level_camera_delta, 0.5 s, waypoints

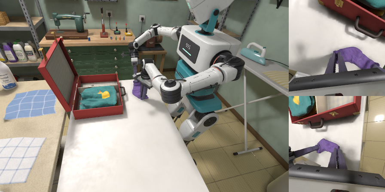R -18 641 968, 13 85 -51, -3 52 85, 4. L 35 663 808, -5 100 5, -70 -7 71, 10. Base. Camera 681, 4 63 78, 100 -7 0

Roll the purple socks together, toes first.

R500500500500500500496 L499497501498500498493
